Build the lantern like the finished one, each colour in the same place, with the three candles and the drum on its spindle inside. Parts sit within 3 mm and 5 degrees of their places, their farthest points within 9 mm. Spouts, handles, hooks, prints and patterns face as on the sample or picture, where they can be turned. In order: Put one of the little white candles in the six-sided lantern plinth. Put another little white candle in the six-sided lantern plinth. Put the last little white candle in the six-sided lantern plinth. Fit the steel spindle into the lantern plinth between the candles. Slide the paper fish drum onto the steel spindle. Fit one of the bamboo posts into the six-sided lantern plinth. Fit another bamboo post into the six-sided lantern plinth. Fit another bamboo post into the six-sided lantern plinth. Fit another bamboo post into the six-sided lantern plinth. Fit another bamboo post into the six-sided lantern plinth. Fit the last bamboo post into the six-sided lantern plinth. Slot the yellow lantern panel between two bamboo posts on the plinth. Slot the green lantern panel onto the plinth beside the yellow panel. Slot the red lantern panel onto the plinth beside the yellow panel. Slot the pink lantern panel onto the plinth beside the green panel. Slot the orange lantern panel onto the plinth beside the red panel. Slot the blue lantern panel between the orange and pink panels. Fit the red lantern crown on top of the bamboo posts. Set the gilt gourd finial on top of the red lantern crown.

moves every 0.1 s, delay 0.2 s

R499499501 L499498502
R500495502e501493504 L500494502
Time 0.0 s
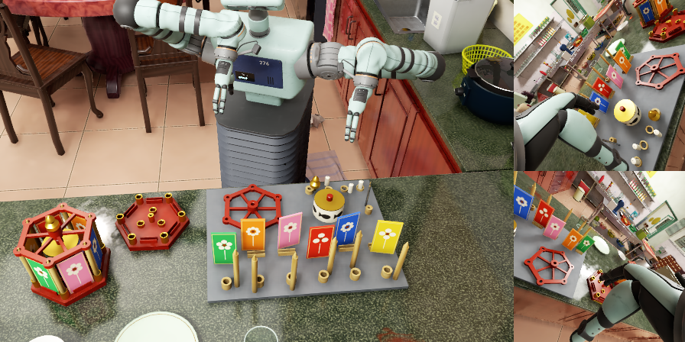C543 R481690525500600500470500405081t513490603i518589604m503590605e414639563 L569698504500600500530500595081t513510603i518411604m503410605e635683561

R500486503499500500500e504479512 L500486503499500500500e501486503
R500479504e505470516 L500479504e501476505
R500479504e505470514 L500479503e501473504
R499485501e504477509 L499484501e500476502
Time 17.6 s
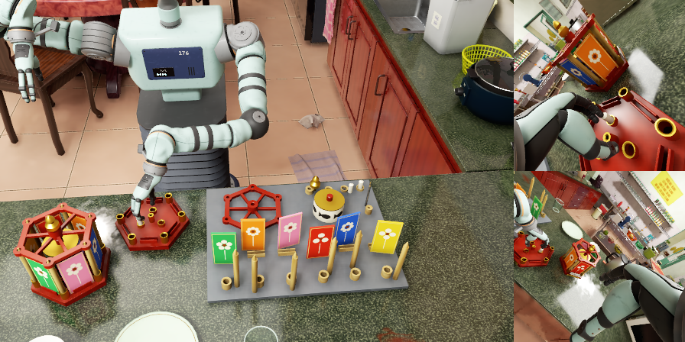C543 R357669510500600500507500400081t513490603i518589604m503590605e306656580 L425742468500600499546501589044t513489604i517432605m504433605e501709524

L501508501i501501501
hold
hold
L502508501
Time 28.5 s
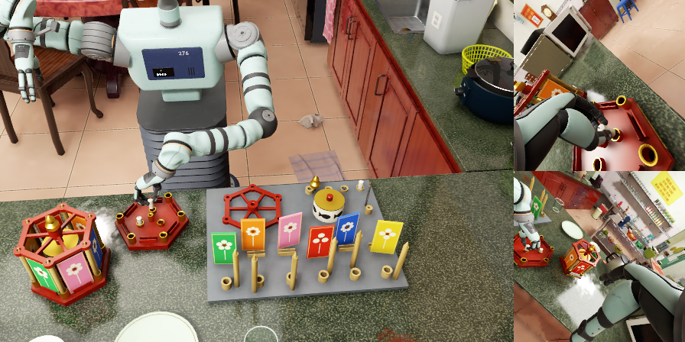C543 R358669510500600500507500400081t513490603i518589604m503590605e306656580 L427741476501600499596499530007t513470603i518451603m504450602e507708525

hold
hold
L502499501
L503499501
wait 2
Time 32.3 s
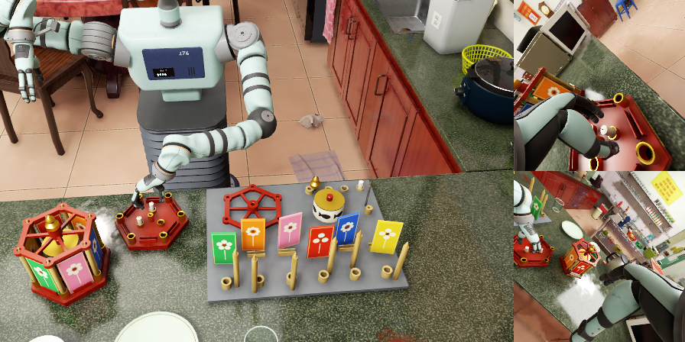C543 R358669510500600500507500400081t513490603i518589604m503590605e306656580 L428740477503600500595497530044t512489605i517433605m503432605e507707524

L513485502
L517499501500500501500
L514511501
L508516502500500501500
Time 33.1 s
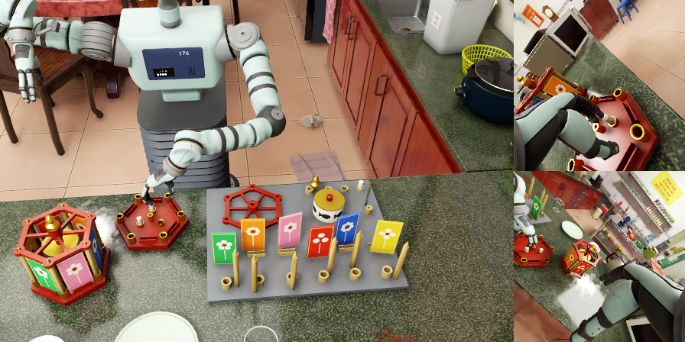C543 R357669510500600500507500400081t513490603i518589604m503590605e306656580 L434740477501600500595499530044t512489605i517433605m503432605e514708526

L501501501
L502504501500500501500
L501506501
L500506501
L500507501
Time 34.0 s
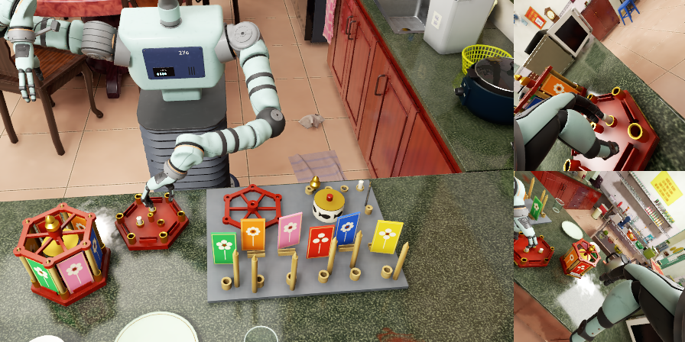C543 R358669511500600500507500400081t513490603i518589604m503590605e306656580 L434742477498600500595502530043t512489605i517433605m503432605e513710527

hold
L501502501500500499500
L501496501500500500500i500498501
L502491501
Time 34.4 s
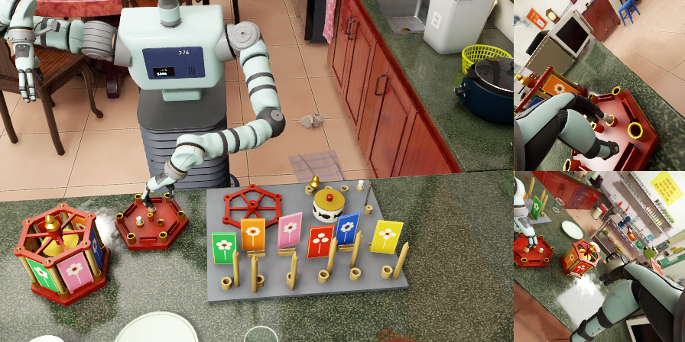C543 R358669510500600500507500400081t513490603i518589604m503590605e306656580 L434742477497600500595503530044t512489605i518433605m503432605e514711527

L505487503
L517488506499499499500i500501500
L530490507500498500500
L542492508500497500500
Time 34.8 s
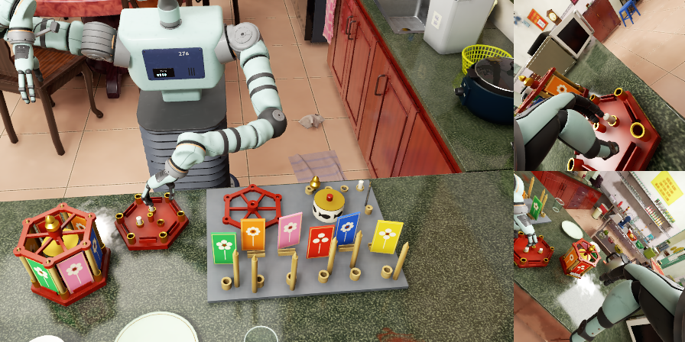C543 R357669510500600500507500400081t513490603i518589604m503590605e306656580 L438738477498600499595502530044t512489605i518431606m503432605e518709527

L549493509500496500500
L551494509501496500500
L552495509501496499500e535499523
L552495510501496499500
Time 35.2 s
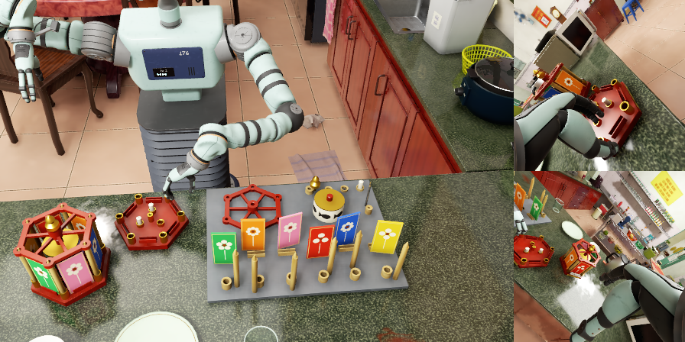C543 R358669510500600500507500400081t513490603i518589604m503590605e306656580 L455736480497600499594503535044t512489605i518432606m503432605e534708535

L551496510501496500500
L552496510500495500500
L552496510500495500500
L552497509501496499500
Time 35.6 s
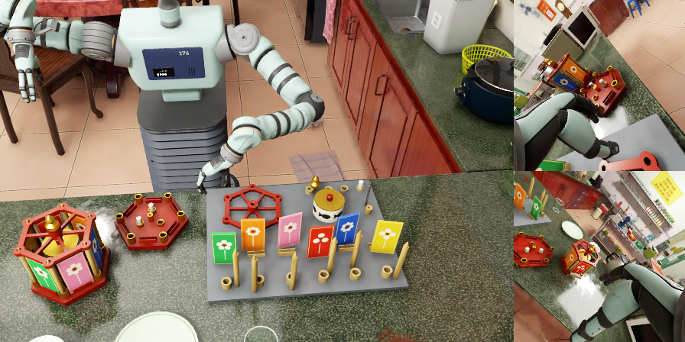C543 R358669510500600500507500400081t513490603i518589604m503590605e306656580 L478734484498600499591502541044t512489605i518432606m503432605e550706547

L551497509501495499500
L551496510501495499500
L551496510500495500500
L551497509500495500500
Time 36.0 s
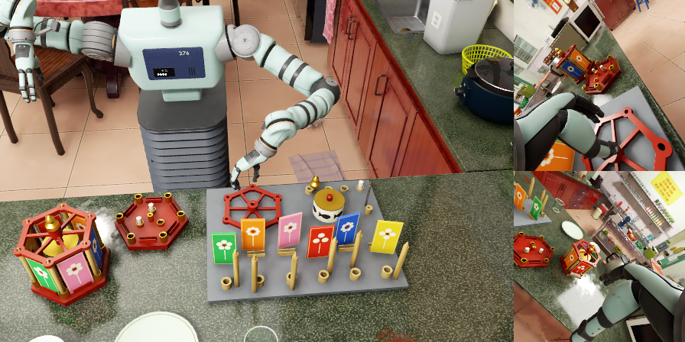C543 R358669510500600500507500400081t513490603i518589604m503590605e306656580 L504733488499600499587502549044t512489605i518432606m503432605e561700561

L551497509501495499500e512492524
L551497510501495499500
L550497510500495499500
L550497510500495499500
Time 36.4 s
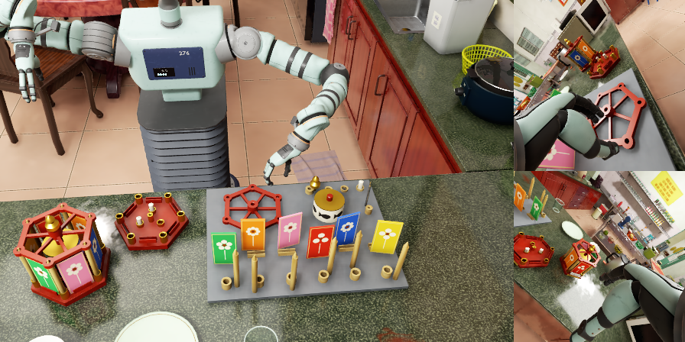C543 R358669510500600500507500400081t513490603i518589604m503590605e306656579 L524732491498600500584502555044t512489605i518432606m503432605e567696573

L551497510500496499500
L551498510501496499500
L550500509501495499500
L550502509500495499500
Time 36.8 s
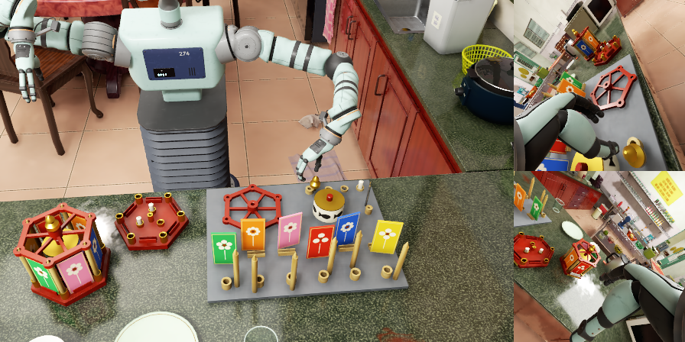C543 R358669510500600500507500400081t513490603i518589604m503590605e306656579 L547731495499600499580501560044t512489605i518432606m503432605e570692580

L550504510500496499500
L549508510501496499500
L545511509500497499500
L533516506500498499500
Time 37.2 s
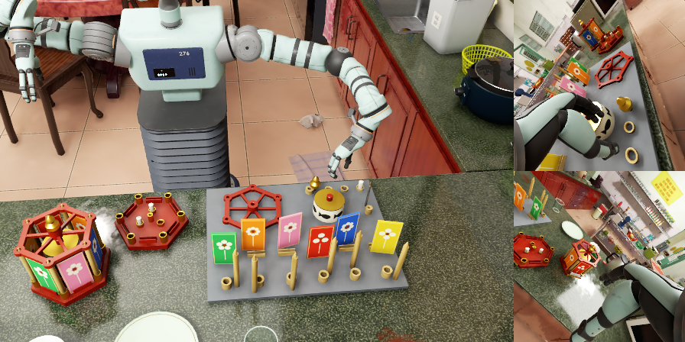C543 R358669510500600500507500400081t513490603i518589604m503590605e306656579 L570733499499600500576501566044t512489605i518432606m503432605e570692582

L520518504
L508511502
L501503501
hold
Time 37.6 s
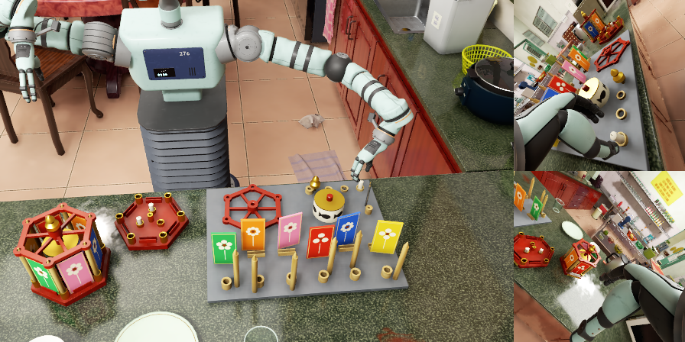C543 R358669510500600500507500400081t513490603i518589604m503590605e306656579 L583740501499600500574501567044t512489605i518432606m503432605e569695579

hold
hold
hold
L498498501500499500500
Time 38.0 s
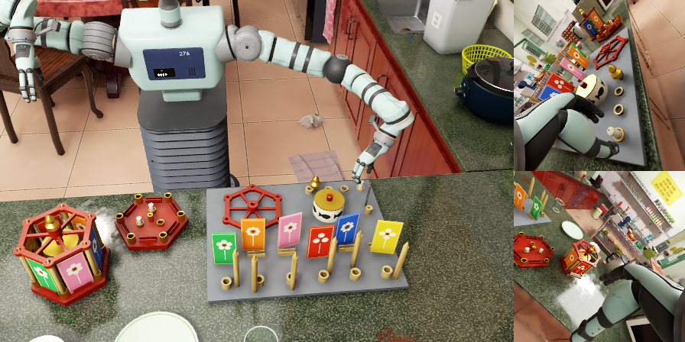C543 R358669510500600500507500400081t513490603i518589604m503590605e306656579 L583740501500600500574500567044t512489605i518432606m503432605e569696579

hold
hold
hold
L499506500500501500500t500495500i500505500m500505500
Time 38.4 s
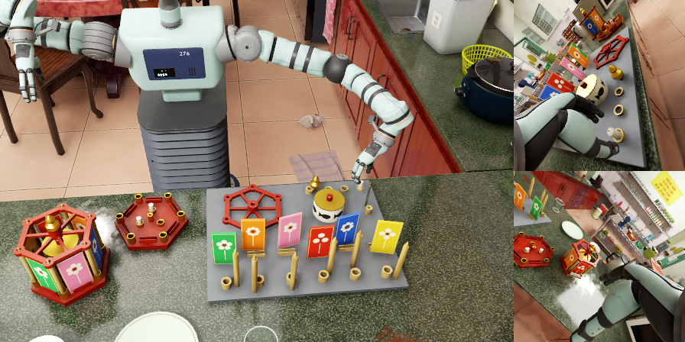C543 R358669510500600500507500400081t513490603i518589604m503590605e306656579 L583740501500600500573500568044t512489605i518432606m503432605e569695580

L499513499
L499514499t500495500i500506500m500505500
L499510500t500495500i500506500m500505500
L499505501t500496500m500504500
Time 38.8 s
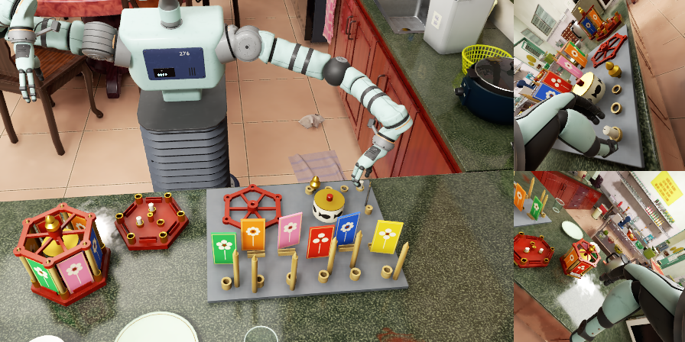C543 R358669510500600500507500400081t513490603i518589604m503590605e306656579 L582746500499600500574500567034t513484605i518438606m503437605e568698578

L499500502500500499500t500496499i500504499m500501500
Lt500498500i500501500m500502500
L500498501m500501500
Li500499500
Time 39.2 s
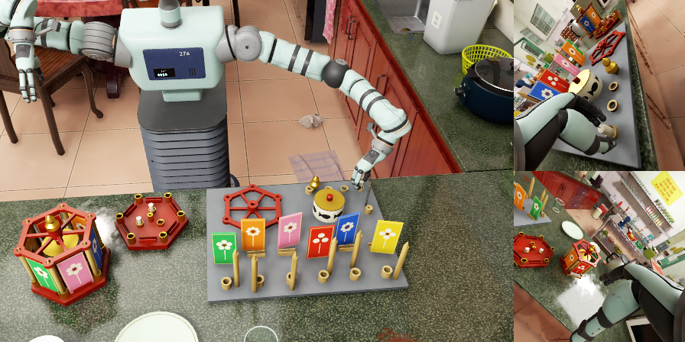C543 R358669510500600500507500400081t513490603i518589604m503590605e306656579 L582747501500600500574500567026t513480604i518442605m503440605e568699578

Lt500496500i500502500m500502500
Lt500494499i501504499m500504498
Lt500494499i501504499m500504499
Lt500494499i501504499m500504499
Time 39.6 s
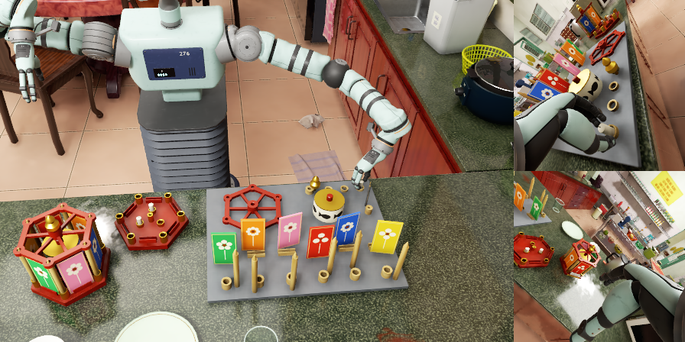C543 R358669510500600500507500400081t513490603i518589604m503590605e306656579 L583747500500600500574500567022t513477605i518443605m503443605e568699578

Lt501494499i500504499m500504498
Lt501495499i500504499m500504498
Lt501495499i499504499m500504498
Lt501495499i499504499m500504498
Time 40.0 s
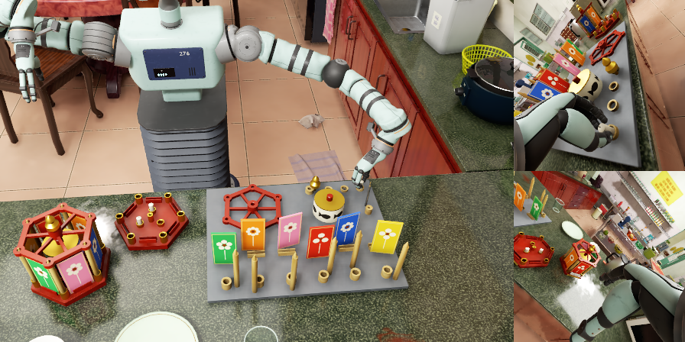C543 R358669510500600500507500400081t513490603i518589604m503590605e306656579 L583747501500600500574500567010t513470603i519448604m503448602e568699578

Lt500495499
Lt499495499i500504499m500504498
Lt499494498
hold
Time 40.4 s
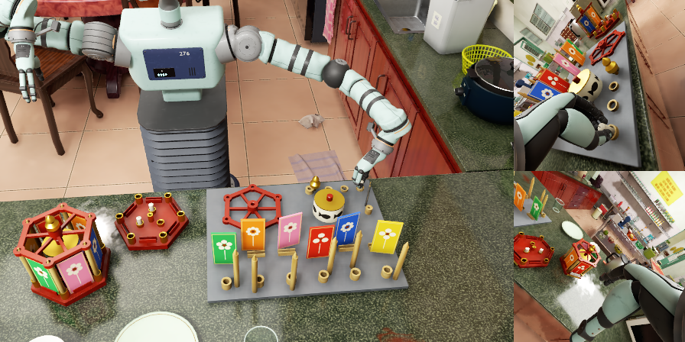C543 R358669510500600500507500400081t513490603i518589604m503590605e306656579 L583747501500600500574500567007t514470604i518450604m503450601e568699578

Lt500493498
L499497501
L499488501
L498478501
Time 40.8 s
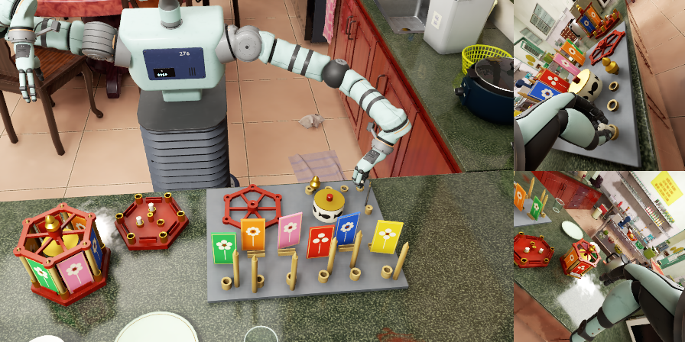C543 R358669510500600500507500400081t513490603i518589604m503590605e306656579 L583747501500600500574500567007t513469604i519450604m503450601e568699578

L492474499
L485473497
L471477494
L459482491
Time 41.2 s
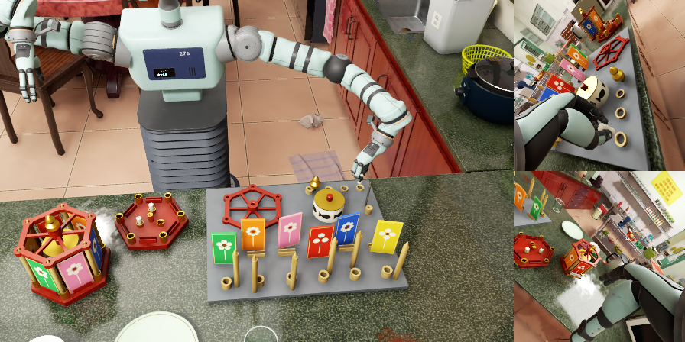C543 R358669510500600500507500400081t513490603i518589604m503590605e306656579 L578735499501600500574500568007t513469604i519450604m503450601e569694580

L453485489500499501500
L451489488
L450492488
L450494488499499501500
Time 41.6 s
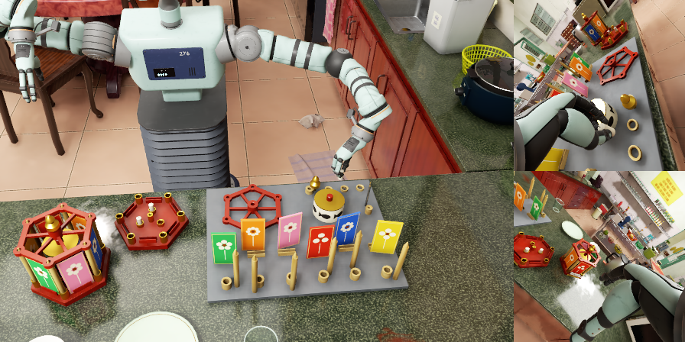C543 R358669510500600500507500400081t513490603i518589604m503590605e306656579 L560731495501600501573499568007t513469604i519450604m503450601e570691580

L450496488
L450496488
L450497488500499500500
L449498488
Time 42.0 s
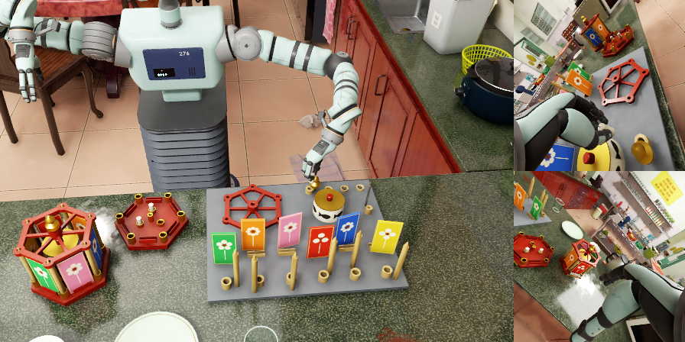C543 R358669510500600500507500400081t513490603i518589604m503590605e306656579 L538729489500600500572500569007t513469604i519450604m503450601e568693575

L450497488499499501500
L450497488
L450498488500499501500
L451498489
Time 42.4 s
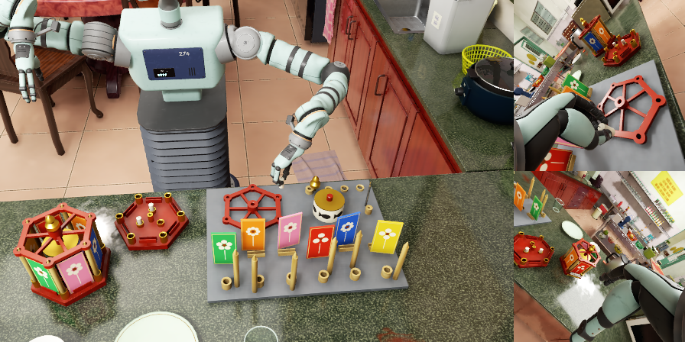C543 R358669510500600500507500400081t513490603i518589604m503590605e306656579 L515729484500600500571499570007t513469604i519450604m503450601e564696564

L451498489
L451498489499499500500
L451498488
L451498488500499500500
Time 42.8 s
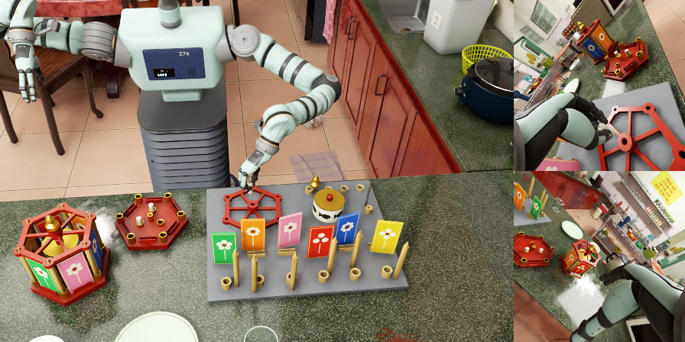C543 R358669510500600500507500400081t513490603i518589604m503590605e306656579 L493729478500600501570499571007t513469604i519450604m503450601e555699550

L451498489
L451499489499499501500
L452501489499499501500
L452502489
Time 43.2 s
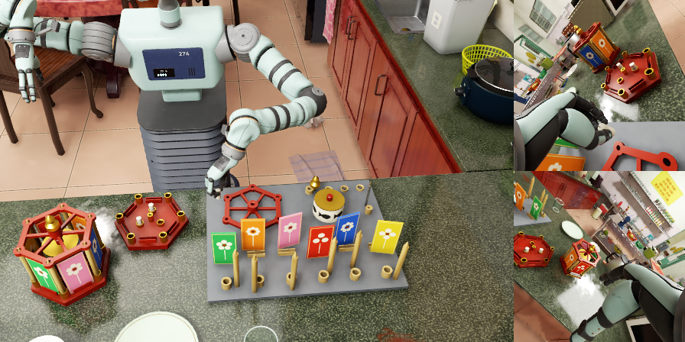C543 R358669510500600500507500400081t513490603i518589604m503590605e306656579 L471729473500600501569499572007t513469604i519450604m503450601e541701536

L452503489
L453506489500499500500
L454510489
L459514490499499501500
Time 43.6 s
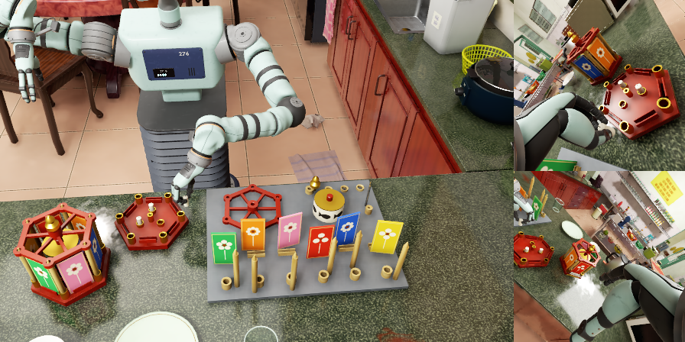C543 R358669510500600500507500400081t513490603i518589604m503590605e306656580 L446732467501600502568498573007t513469604i519450604m503450601e523701526

L472518493
L486519497
L496512500
hold
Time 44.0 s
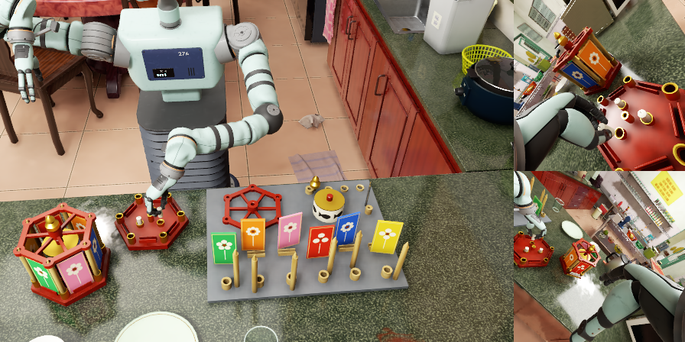C543 R357669510500600500507500400081t513490603i518589604m503590605e306656579 L435740464500600501568499573007t513469604i519450604m503450601e510705523

L501499501
hold
hold
L502501501501500500500
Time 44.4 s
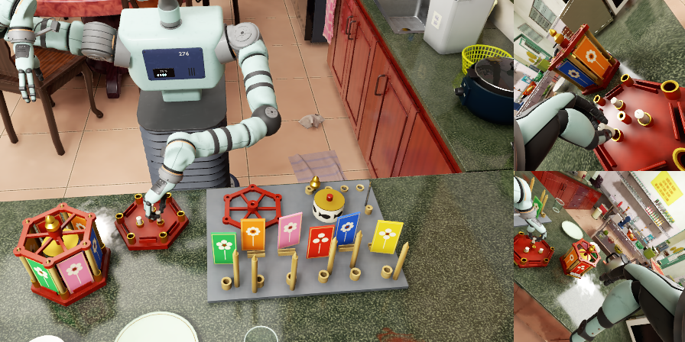C543 R357669510500600500507500400081t513490603i518589604m503590605e306656580 L435741464500600501568499573007t513469604i519450604m503450601e510705524

L502505501503500501500
L502505501
L501504500
L501504501
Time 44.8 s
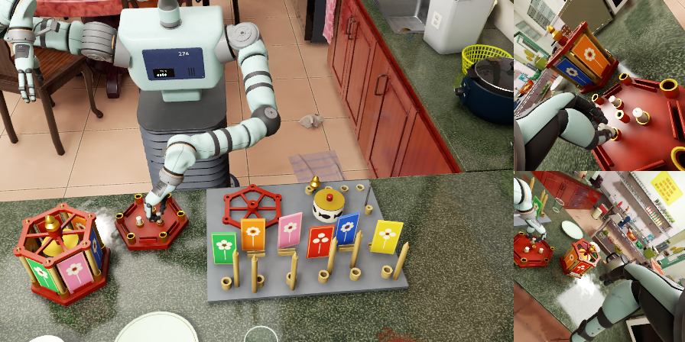C543 R358669510500600500507500400081t513490603i518589604m503590605e306656580 L435743464499600504568498573007t513469604i519450604m503450601e510706524

L501505502
L501505501
hold
L501499501
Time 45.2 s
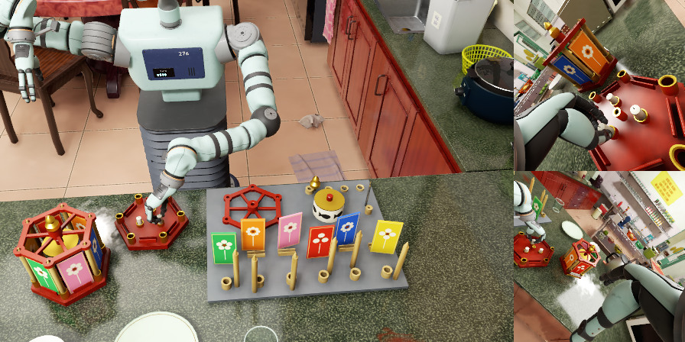C543 R357669510500600500507500400081t513490603i518589604m503590605e306656580 L435745464499600504568498573007t513469604i519450604m503450601e509707524

hold
Lt500495498i500502499m500502499
Lt500498500i500501500m500501500
Lt500501500i500499500m500499500
Lt500501500i500499500
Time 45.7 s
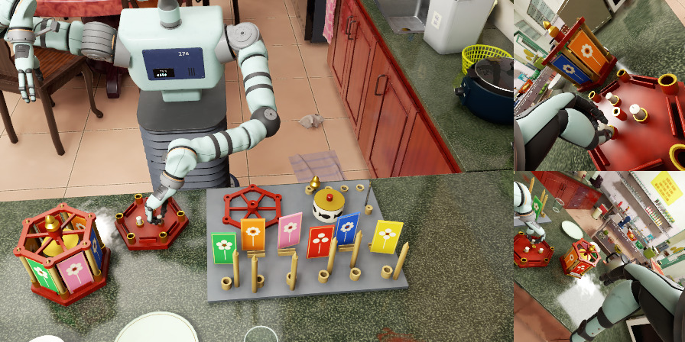C543 R357669510500600500507500400081t513490603i518589604m503590605e306656579 L435745464499600504568498573007t513470604i519450604m503450601e510707524

Lt500502500i500498500m500498500
Lt500503500i500497500m500497500
Lt500508500i500493501m500493501
Lt500514500i500487501m500486502
Lt500515500i499487501m500486503
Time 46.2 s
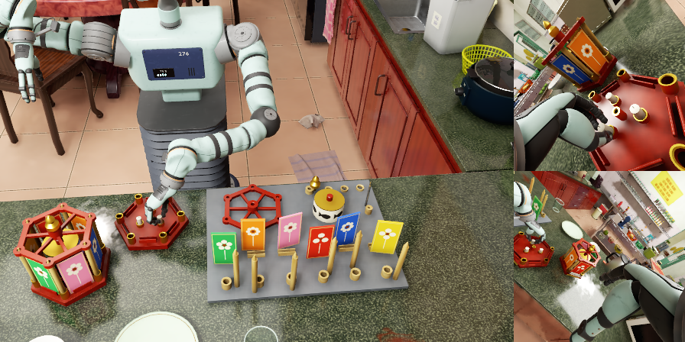C543 R358669510500600500507500400081t513490603i518589604m503590605e306656579 L435745464499600504568498573019t513476604i519444604m503445602e510708524

hold
hold
hold
hold
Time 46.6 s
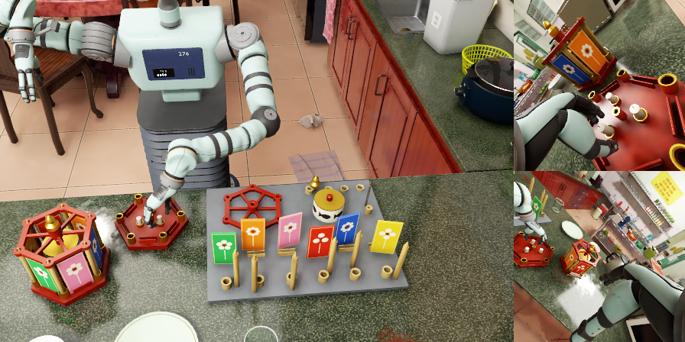C543 R357669510500600500507500400081t513490603i518589604m503590605e306656580 L435745464499600504568498573043t513488604i518433605m503433605e510707524

Lt500501501
Lm500500501
hold
L501496501
L501488501
L501479502
L503474503499500500500
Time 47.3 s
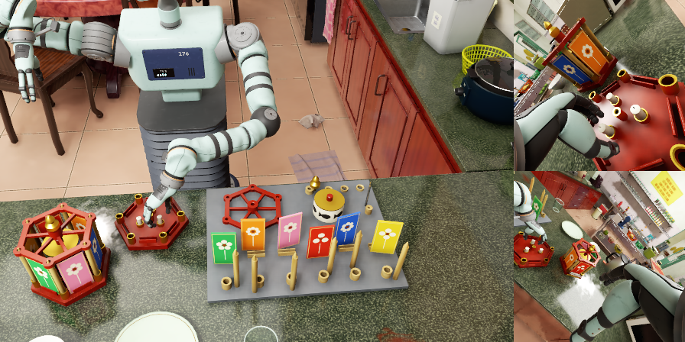C543 R358669510500600500507500400081t513490603i518589604m503590605e306656579 L435742464499600504568498573044t513489605i518433605m503432606e510706524

L506473505498500499500
L511484508
L514499510499500500500
L511511508499500500500
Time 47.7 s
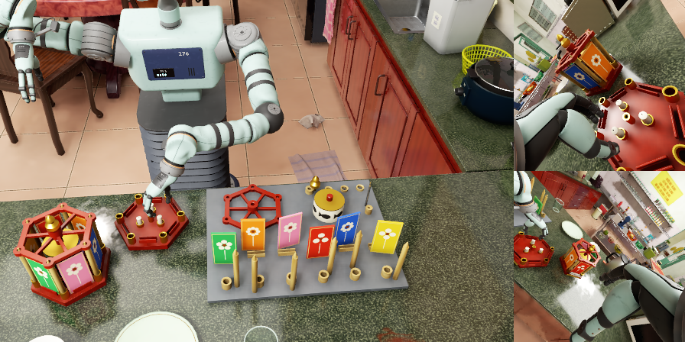C543 R357669510500600500507500400081t513490603i518589604m503590605e306656580 L438734466500600501568499574044t513489605i518433605m503432606e514702523

L506516505499500500500
L502511503499500500500
hold
hold
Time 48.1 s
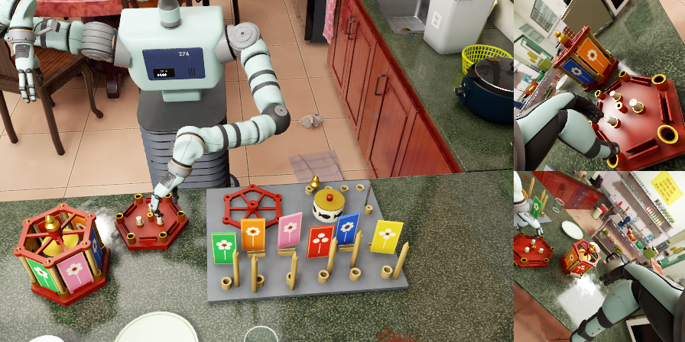C543 R358669510500600500507500400081t513490603i518589604m503590605e306656580 L441740468500600500568500574044t513489605i518433605m503432606e517706526

hold
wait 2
L502499501
L503499501
hold
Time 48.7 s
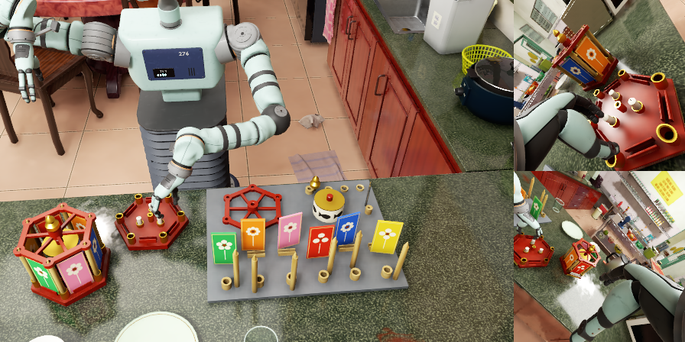C543 R358669510500600500507500400081t513490603i518589604m503590605e306656580 L441740468500600500568500574044t513489605i518433605m503432606e517706526

hold
hold
L500501502
L499504502
L499505501
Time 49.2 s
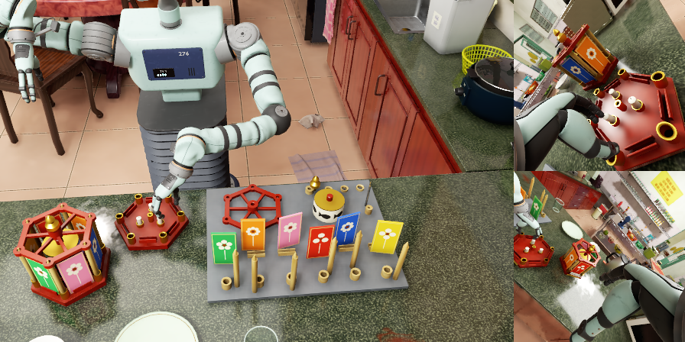C543 R358669510500600500507500400081t513490603i518589604m503590605e306656580 L441740468500600500568500574044t513489605i518433605m503432606e517707526

L500505501
L502507501
L502508501i500499501
hold
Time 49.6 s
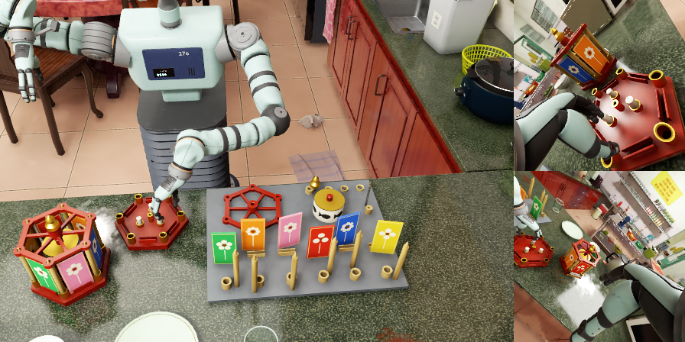C543 R358669511500600500507500400081t513490603i518589604m503590605e306656580 L440742468499600499568501574044t513489605i518433605m503432606e517708527

hold
Li500498501
hold
hold
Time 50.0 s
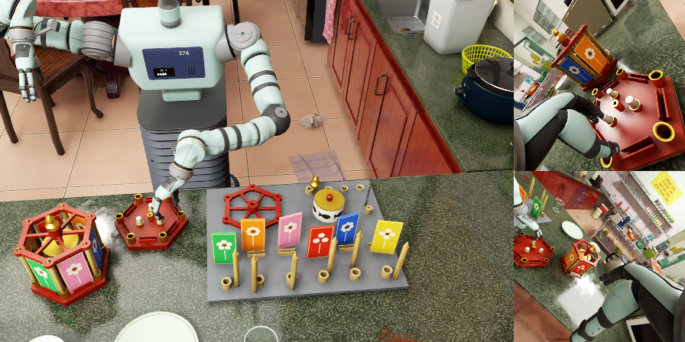C543 R358669510500600500507500400081t513490603i518589604m503590605e306656579 L440742468498600499568502574044t513489605i518434605m503432606e517708527

L501502501501500499500
L501496502500500499500i500497501
L502490501
L506484502500500500500i500499500
L519481505i500501500
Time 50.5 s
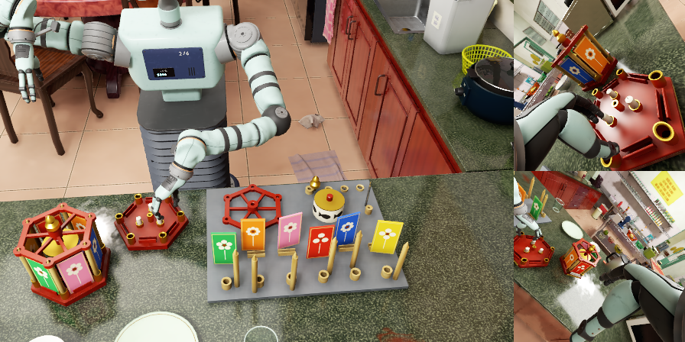C543 R358669510500600500507500400081t513490603i518589604m503590605e306656579 L440741468498600498568502574045t513489605i518431606m503432606e518707526

L534482505500499500500e524495509
L545485505500498500500
L551489506i500501500
L553491506501498500500
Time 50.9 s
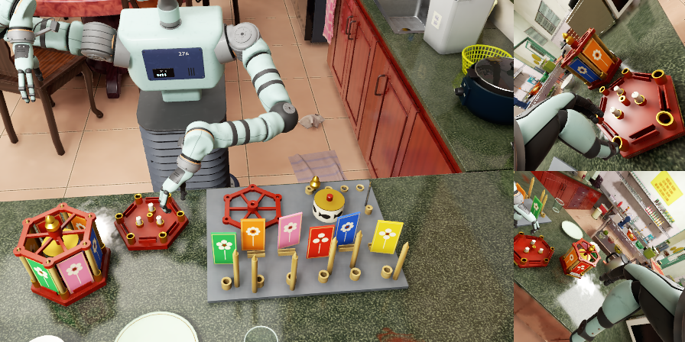C543 R357669510500600500507500400081t513490603i518589604m503590605e306656580 L451734469498600498567503574045t513489605i518431606m503432606e529705530

L553491506501498499500
L553492506501498499500
L553493506
L553494506500498500500
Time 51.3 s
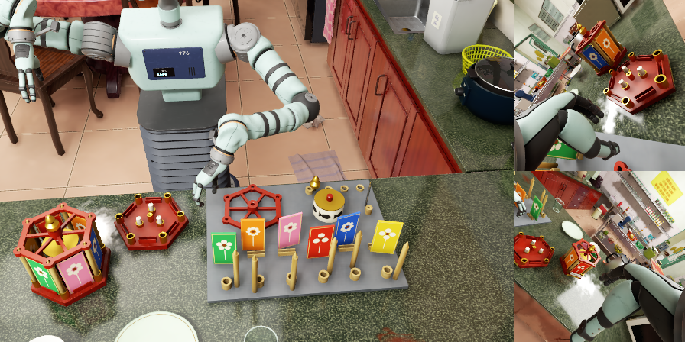C543 R358669510500600500507500400081t513490603i518589604m503590605e306656580 L474730471499600498565502576045t513489605i518432606m503432606e545701540

L553494506500498500500
L553494506501498499500
L552494506501498499500
L552494506500498500500
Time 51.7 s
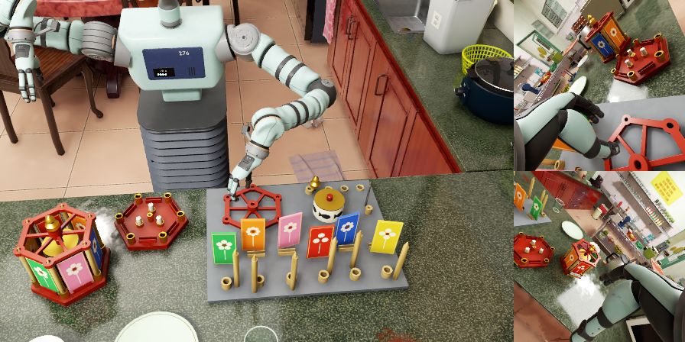C543 R358669510500600500507500400081t513490603i518589604m503590605e306656580 L498728474499600499563502578045t513489605i518432606m503432606e557697552

L553495506500497500500e513495521
L553495506501497499500
L552494506501498499500
L552494506500498499500
